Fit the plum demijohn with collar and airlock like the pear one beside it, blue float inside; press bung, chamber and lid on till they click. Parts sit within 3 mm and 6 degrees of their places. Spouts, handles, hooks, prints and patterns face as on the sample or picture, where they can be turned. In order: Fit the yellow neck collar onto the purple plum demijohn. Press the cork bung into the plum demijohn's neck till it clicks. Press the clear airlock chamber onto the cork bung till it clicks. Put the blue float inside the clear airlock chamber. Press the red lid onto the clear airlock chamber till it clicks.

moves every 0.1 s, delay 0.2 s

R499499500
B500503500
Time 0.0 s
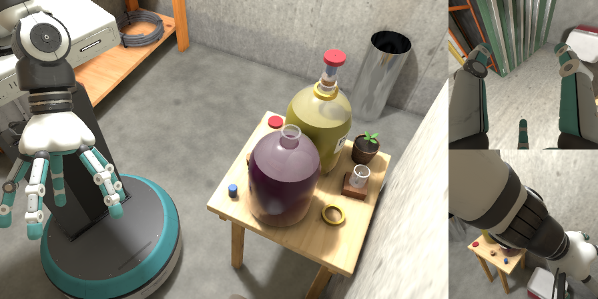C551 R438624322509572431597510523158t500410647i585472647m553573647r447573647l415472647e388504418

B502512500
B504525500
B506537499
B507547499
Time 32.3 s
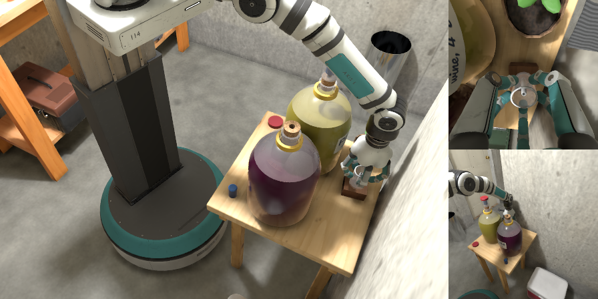C551 R597719401501600501533500406042t500473647i528491647m518524647r482524647l473492647e518599434

Rt500512495i486505493m491487493r509488493l515505493
Rt500515493i482506491m488484491r512484491l518506491
hold
Ri483505492r511484491
hold
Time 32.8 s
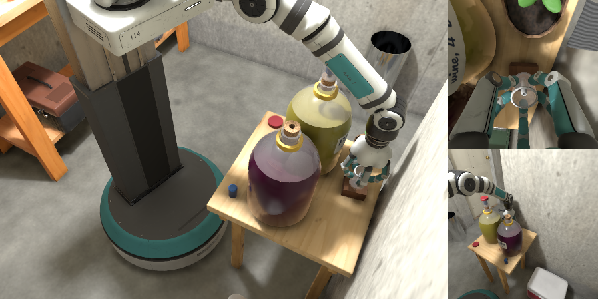C551 R597719401501600501533500406040t500474647i526492646m517523646r483523646l474492646e518599434

hold
R499493501
R499486501
R499476500
R497468499
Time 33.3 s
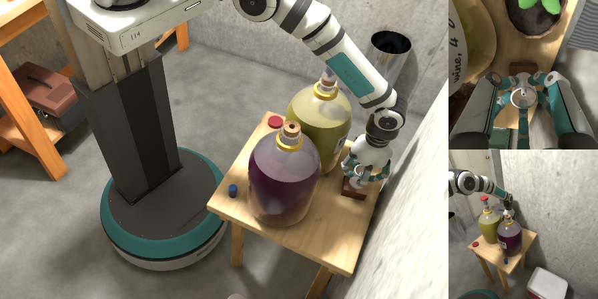C551 R597717402501600501533500406039t500474646i526492646m517523646r483523646l474492646e518598434

R494459496501501502500
R490453493502502503500
R485450491502503504500
R481449490502503504500
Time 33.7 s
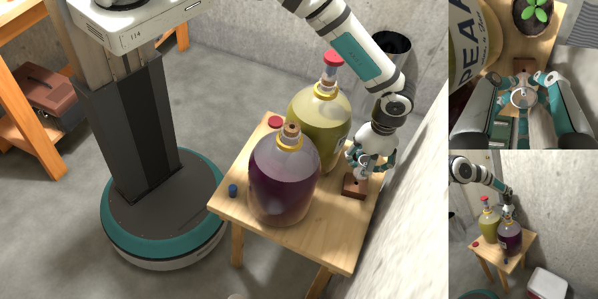C551 R595703401500600501532501405039t500474646i526492646m517523646r483523646l474492646e518585434

R477450492502503503500
R474451493501503502500
R471453494500504501500
R470454495500504501500
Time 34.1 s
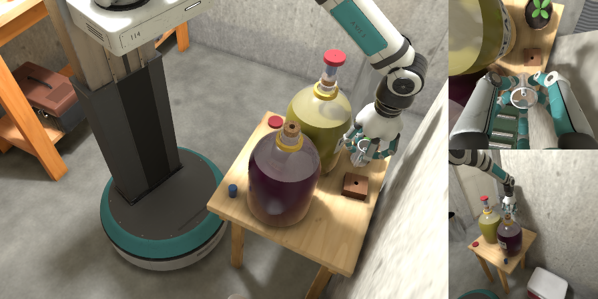C551 R587682397496600504528505404039t500474646i526492646m517523646r483523646l474492646e513567432

R468455496500503500500
R467456496500503499500
R465457496499503499500
R464458496499503499500i484505492r510483491
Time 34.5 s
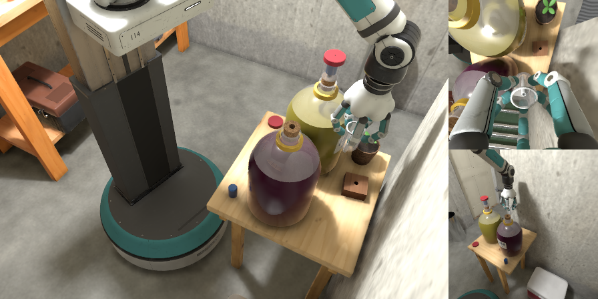C551 R574663395496600504523505403039t500474646i526492646m517523646r483523646l474492646e503546433

R463459497499503499500
R461460497499503499500
R459463497499503499500
R458468497499504499500
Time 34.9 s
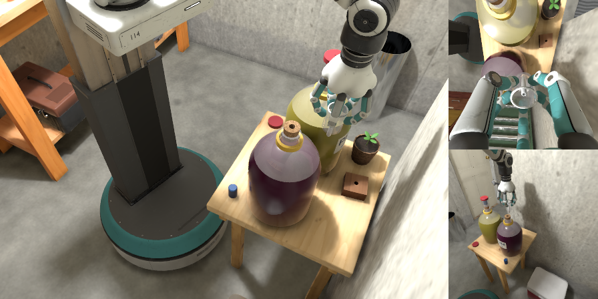C551 R559645394499600502518502402039t500474646i526492646m517523646r483523646l474492646e489529437

R461476498499503499500
R466485498499502499500
R476496498499502500500
R486504499
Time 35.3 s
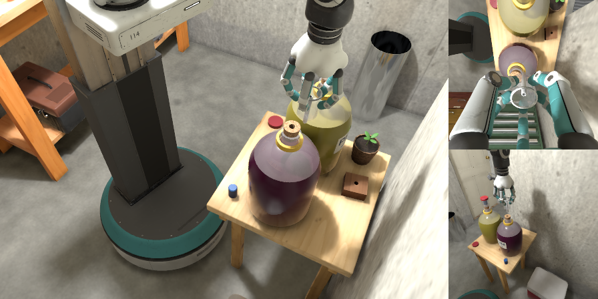C551 R543633393501600500514500401039t500474646i526492646m517523646r483523646l474492646e474516443

R494505500
hold
hold
hold
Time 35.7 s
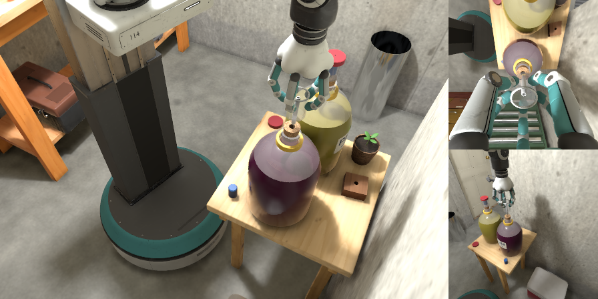C551 R538635393501600500512500401039t500474646i526492646m517523646r483523646l474492646e470514444

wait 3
R498502500
R498505501
R498506501
R498505500
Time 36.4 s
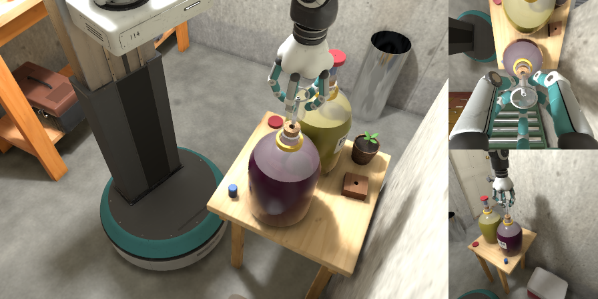C551 R538635393501600500512500401039t500474646i526492646m517523646r483523646l474492646e470514444

R498504500
R498504500
R498504500
R499504500
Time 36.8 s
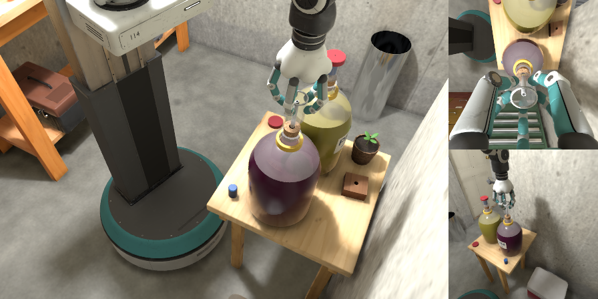C551 R538638393501600500512500401039t500474646i526492646m517523646r483523646l474492646e471515443

hold
hold
R498499500
Ri484505493m488485491l517507491
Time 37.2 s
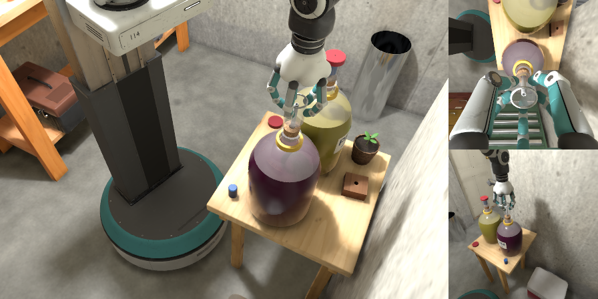C551 R538639393501600500512500401039t500474646i526492646m517523646r483523646l474492646e472516442

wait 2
R498503500t500521488i474508485m482476483r516475483l527509483
R498508500t500530481i463511474m475467472r523466472l538512472
R498511500t500530481i463512473m475467471r523465471l539513471
R499511500
R499509500l538514471
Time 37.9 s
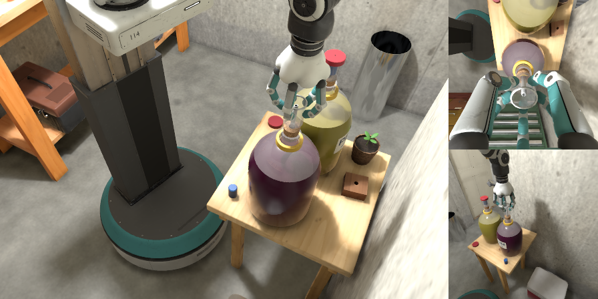C551 R538641393501600500512500401038t500475646i525492646m516523646r483523646l475492646e473516442

R498507500m476467471r524465471
R498508500
R498511500
R498514500i463512472r525466471l539512471
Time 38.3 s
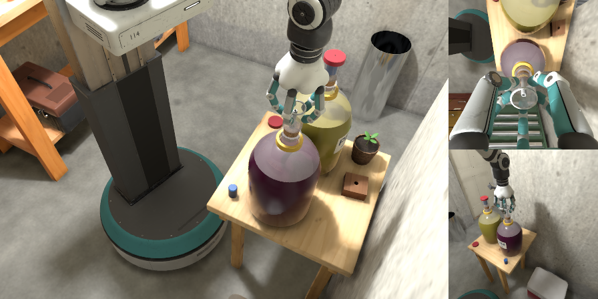C551 R538644393501600500512499401038t500475646i525492645m516523646r483523646l475492646e474517441

R498516500
hold
hold
R498511500
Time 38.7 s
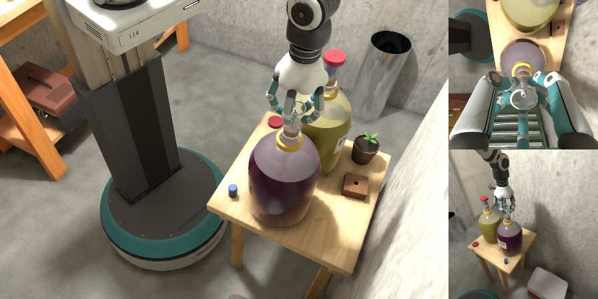C551 R538645393502600499512499401038t500476646i524492645m516523645r483523646l475492645e475518440

R498506500
R498502500
R498499500
R498498500
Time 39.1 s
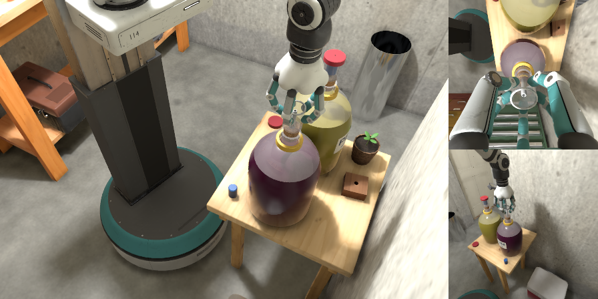C551 R538645393501600499512499401038t500476646i525492645m516523646r484523646l475492645e475517441

R498497500
hold
hold
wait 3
R498498499500499500500t500516492i479507488m487481488r514481488l522507488
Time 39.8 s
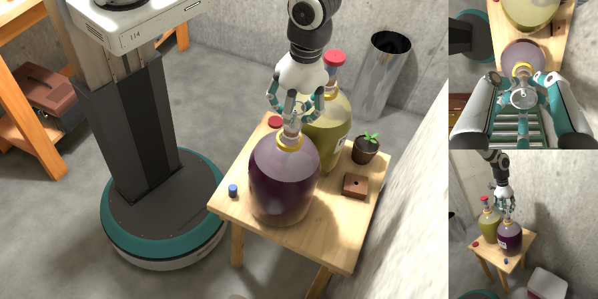C551 R538645393501600500512500401038t500476646i525492645m516523646r484523646l475492646e474517441

R498498500500498500500t500500499i499500500m500499500r500499500l501500500
R498499500t500499500i499500500m500501500r500501500l499500500
Ri500500499
Rt500500499i500500499m500500499r500500499l500500499
R498499500r500500499
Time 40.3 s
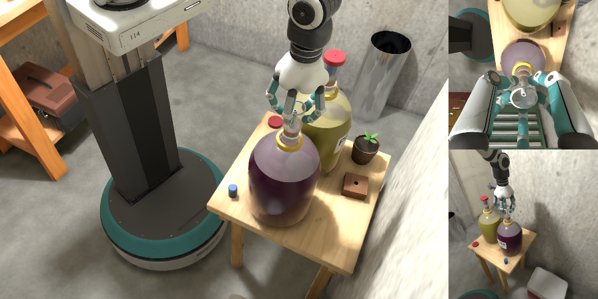C551 R538644393501600500514500401043t500473646i527492646m517525646r482525647l473491647e474517441

R498494500t500498500i502499500m501502500r499502500l498499500
R498486500t500498500m501502500r499502500
R496476500500500499500
R491472501501500498500t500498500m501500500r499500500l499500500
R474484503502500495500t500498500i501500500m500499500r500499500l499500500
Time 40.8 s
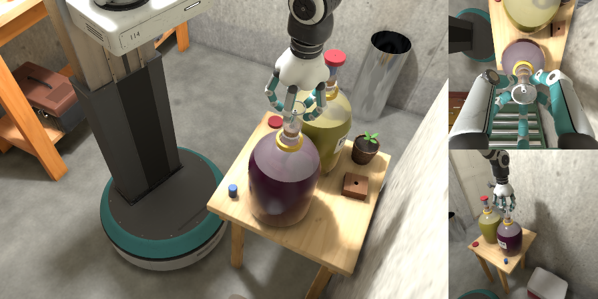C551 R538641393501600500514500401047t500471646i529491646m518527646r481526646l471490646e473516442

R459501504502500491500l498500500
R454518504502500490500t500498501i501499501r500500501
R458529503502500491500
R464539503502500493500
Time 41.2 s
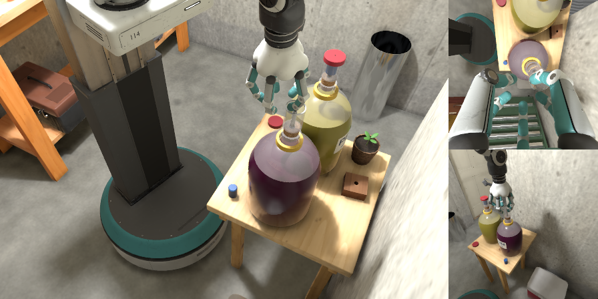C551 R526637394511599502514500401048t500469646i530491646m519526646r481526646l470490646e463511446

R468544503502500493500m501500501
R473548503501500494500
R476549503501500495500
R480550503501499496500
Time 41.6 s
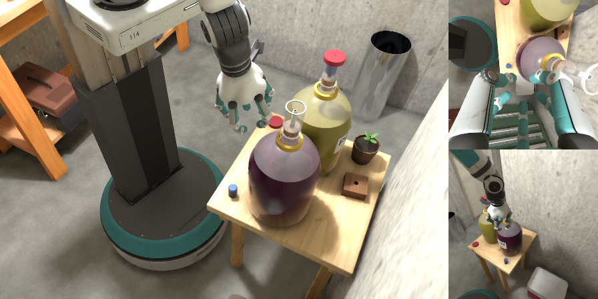C551 R512654396522597505514502401049t500467647i531490647m519526647r481526647l469490646e459511442

R484550502500499497500
R488549502500499497500
R490548502
R493550502500500498500i501500500
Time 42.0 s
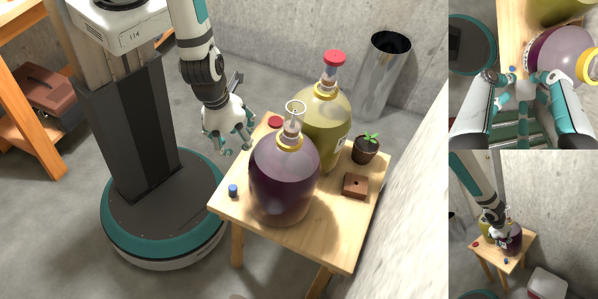C551 R505676397527596506515502401049t500467647i531490647m520526647r481526647l469490646e465520427

R496552502500499498500
R499552501
R502551501
R503547501499499499500
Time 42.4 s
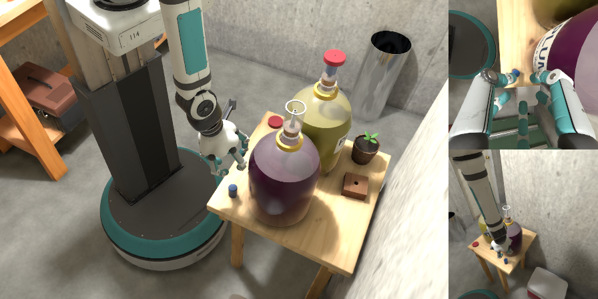C551 R502699398529595507516503401049t500467647i531490647m520526647r481526647l469490646e473536411

R502540501
R501529501
R501519500
R500510500
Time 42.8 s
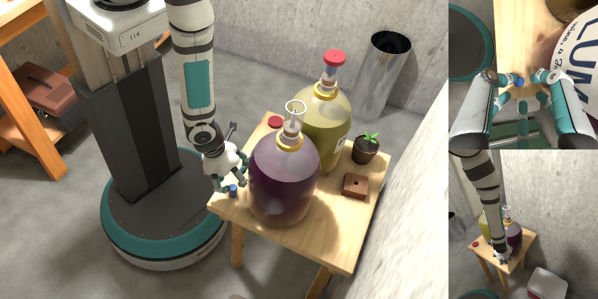C551 R504718398530595507517502401049t500467647i531490647m520526647r481526647l469490646e480555401

hold
hold
hold
hold
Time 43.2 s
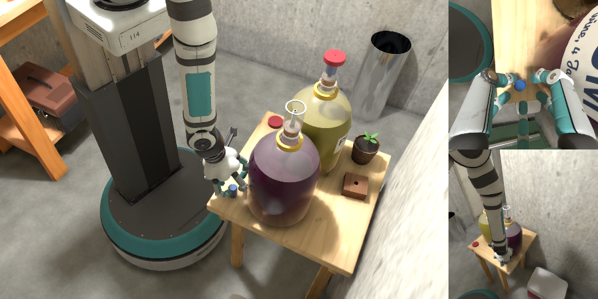C551 R504722398530595507517502401049t500467647i531490647m520526647r481526647l469490646e481561399

hold
hold
R500500501
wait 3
R499505500t500503500i497501500m498498500r502497500l502500501
R499511501t500506500i495502500m496496500r504495500l504501501
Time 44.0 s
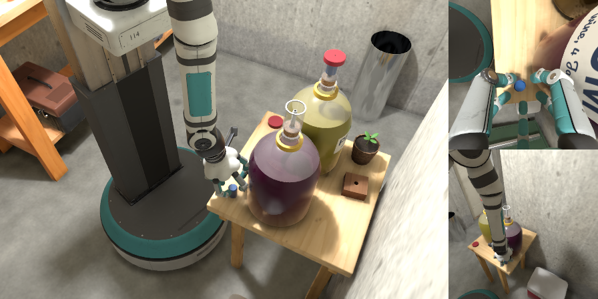C551 R504722398530595507517502401049t500467647i531490647m520526647r481526647l469490646e481561400

R499513501i495502500m496496500l505501500
R499511500t500506500i495502500m496495500r504495500l506502500
R499509500t500505500i495502500m497495500r504495500l506502500
R499508501t500505500i495502500m497495500r504495500l505502500
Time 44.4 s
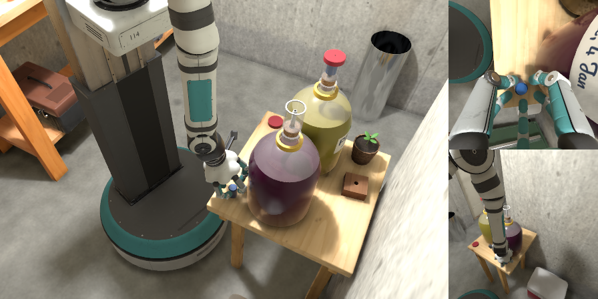C551 R504727398530595507517502401039t500473647i527491647m516523647r484522647l473491647e482565399

R500506501t500506500i494502500m496495500r504495500l506502500
R499504501t500505499i494502499m496495499r504495499l506502499
R499501500t500506499i494502499m496495499r504494499l506502499
Rt500501499i498500499m499498499r501498499l502501499
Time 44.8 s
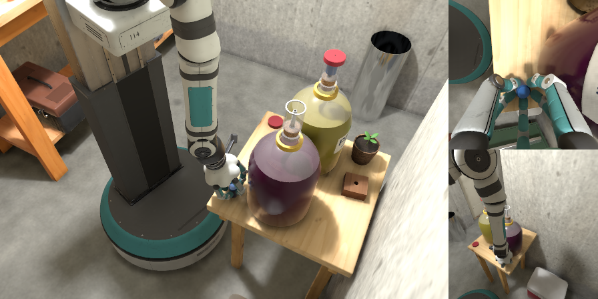C551 R504730398530595507517502401025t500480647i521494647m512517647r488517647l479493647e483568398

Rt500504498i494502497m496494496r504494496l505502497
Rt500506497i491503496m494492495r505492495l508503496
hold
Ri492503496
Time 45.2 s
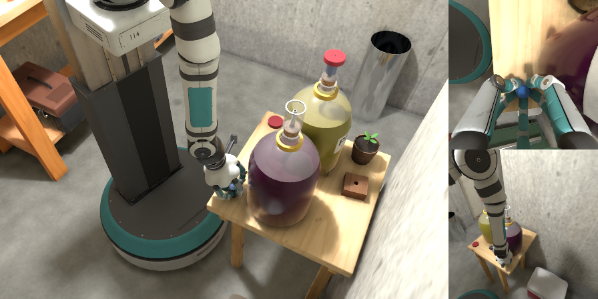C551 R504730398530595507517502401023t500480647i520494647m512516647r489516647l481494647e483569397

hold
Rm495494496l507502496
hold
hold
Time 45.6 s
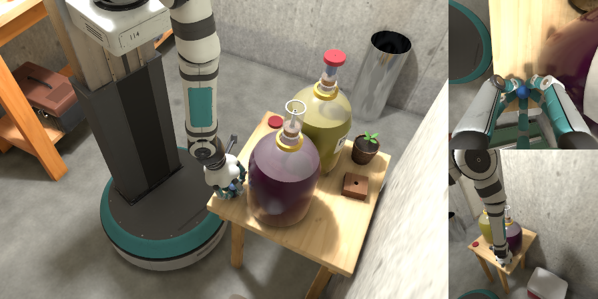C551 R504730398530595507517502401022t500480647i519494647m511515647r489515647l481494647e483569397

R499494500
R499486500
R498474500
R496464500
R495454500
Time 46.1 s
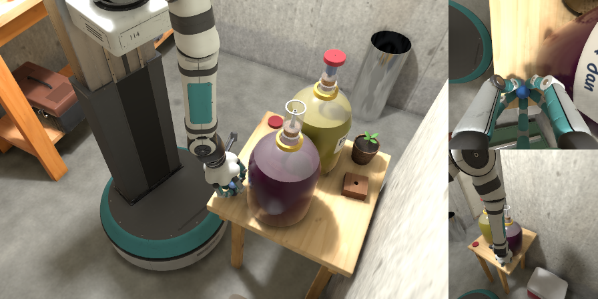C551 R504726398530595507517502401022t500480647i519494647m511515646r489515647l481494646e482566398

R495448500
R497445500500501500500
R499445499
R501444499501501500500
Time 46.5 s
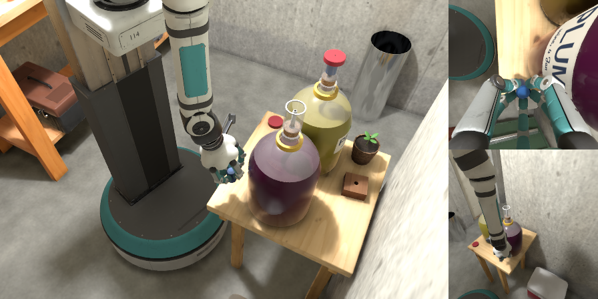C551 R503706398530595506517501401022t500480647i519494647m511515646r489515647l481494646e477548404

R504444499
R507445499
R510446498
R512446498
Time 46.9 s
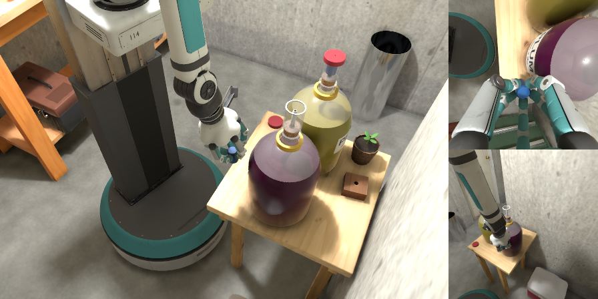C551 R504682397530595506515502401022t500480647i519494647m511515646r489515647l481494646e469528418

R514446498501500501500
R516447498
R519448497
R522449497
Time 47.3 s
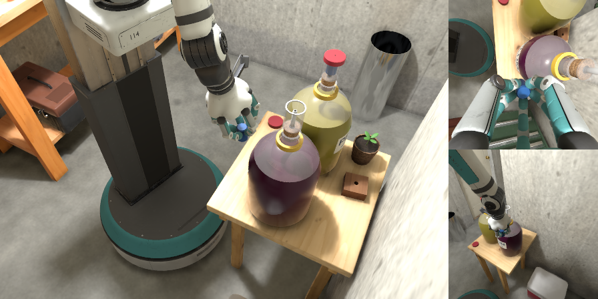C551 R510659396530595507515502401022t500480647i519494647m511515646r489515647l481494646e461514435

R525451497500499501500
R531456496
R535461495
R536471495501499499500
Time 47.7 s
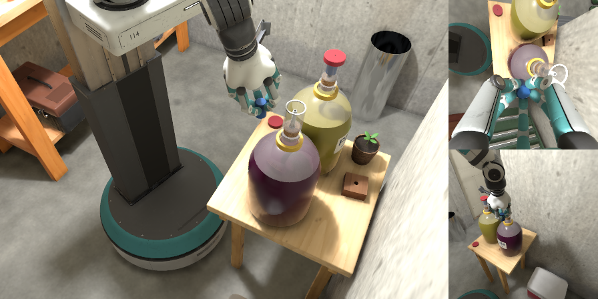C551 R520637395528596507516502401022t500480647i519494647m511515646r489515647l481494646e455508447

R533483496500499498500
R523496497
R513504498t500507497i493502496m496494497r506493496l507501497
R504504499
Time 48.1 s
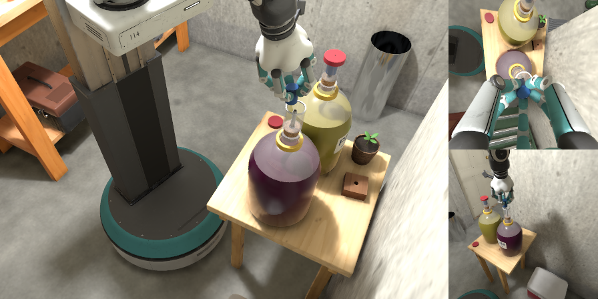C551 R535627393529595507517502401022t500480647i519494647m511515646r489515647l481494646e458509448

hold
hold
hold
hold
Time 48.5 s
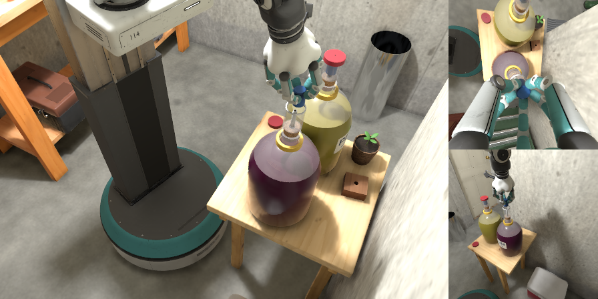C551 R538629392529595507517502401022t500481647i519494646m511516647r489515647l481493647e460510446

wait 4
R498499500
hold
hold
R498501500500500502500
R498502500499500504500
R499503500498500505500
R499502500498500504500
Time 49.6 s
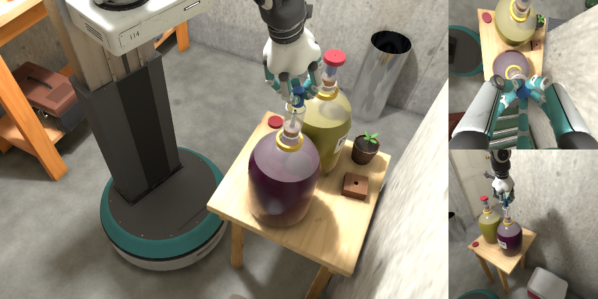C551 R537629392527596507517502401022t500481647i519494646m511516647r489515647l481493647e460510446

R498502500
R498503500500500501500
R498505500
R499507500
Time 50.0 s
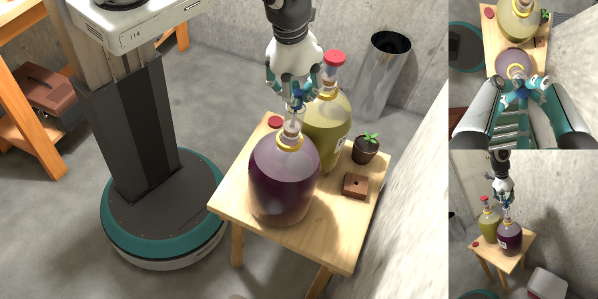C551 R537631392523597505517501401022t500481647i519494646m511516647r489515647l481493647e462511446

R498507500t500507496i494502497m496495497r506492495l507502496
R498507500
R498507500
R498506500
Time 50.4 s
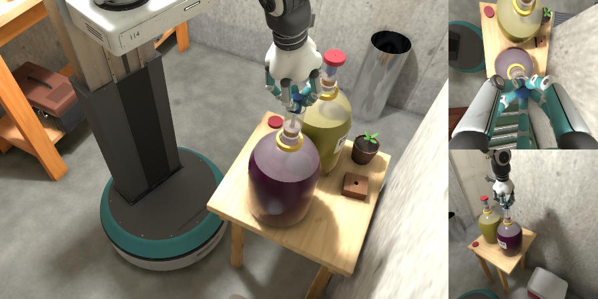C551 R537634392522597505517501401022t500481646i519494646m511516647r489515647l481494646e463511444

R498503500
hold
hold
R499499500500499500500t500505498i495501498m496495498r504494496l505501498
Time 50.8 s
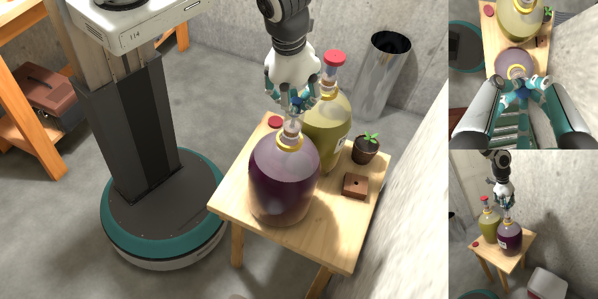C551 R537636392522597505517501401022t500481646i519494646m511516647r489516647l481494646e464512443

R499499500499498500500t500502499i498500499m499498499r502498499l502500499
Rt500499500i501500500m500501500r500501500l499500500
hold
Rt500499500i501500500m500501500r499501500l499500500
Rm501501500
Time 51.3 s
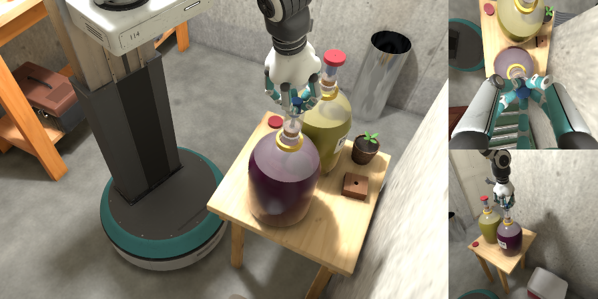C551 R537636392522597505518500402025t500480646i520494646m512517647r489517647l480494647e464512444

R498494502t500497500i503499500m502502500r498502500l497499500
R497489507t500494500i506498500m504505500r495506500l494498500
R494489518499500501500t500490500i509497500m506508499r494508499l491497500
R491493531498500501500t500489500i511496500m507509499r493509499l489496500
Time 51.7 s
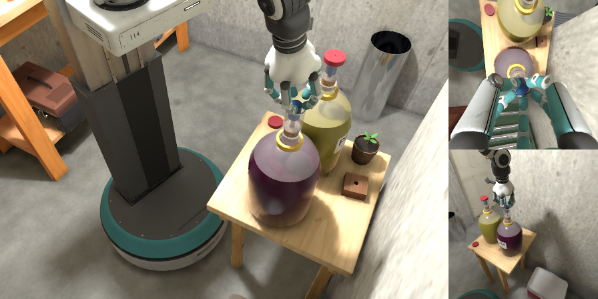C551 R537635393522597505519500402029t500477646i522493646m513519647r487518647l478493646e464512444

R489502542497500502500t500488500i512496500m507509500r493509500l488496500
R489511548497500503500t500489500i512496500m507509500r493510500l488496500
R490519549497500503500t500492500m505508500r494508500
R492524548498499503500
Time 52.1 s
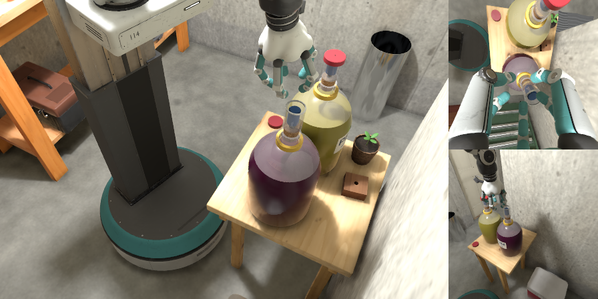C551 R534634407520598501519497402056t500463647i534489646m521529646r479529647l466489646e459508452

R493529546498499502500
R494532544498499502500m501501500
R495535542498498502500
R497537540499498502500
